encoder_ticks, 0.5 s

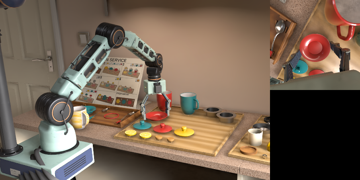R joints 19 45 14 78 -12 59 -52, 607 -106 826, -1 0 -100, 76 -65 -1, 113. Torso joints 259. Base. Camera -829 -866 1411, 82 50 -27, 50 -86 -6
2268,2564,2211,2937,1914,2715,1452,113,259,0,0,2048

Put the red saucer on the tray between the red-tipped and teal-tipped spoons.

2260,2539,2214,2942,1919,2734,1462,109,259,0,0,2048
